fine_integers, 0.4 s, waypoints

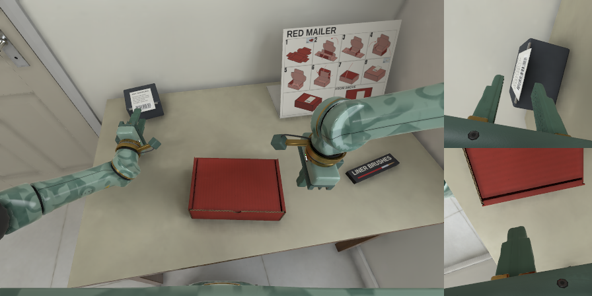R 363 -192 147, 0 0 -100, 100 -1 0, 0. L 630 275 85, 100 1 -5, -5 -4 -100, 36. Base. Head 0 55. Camera 130 0 619, 57 0 -82, 0 -100 0
36276,-19248,14695,-22268,-22140,-16,0,62962,27495,8511,-12796,12228,-12071,3618,0,0,0,3,9590

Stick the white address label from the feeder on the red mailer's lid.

36250,-19245,14702,-22383,-22106,29,0,63162,27495,7911,-12889,12243,-12040,3618,36,26,-2,33,9596
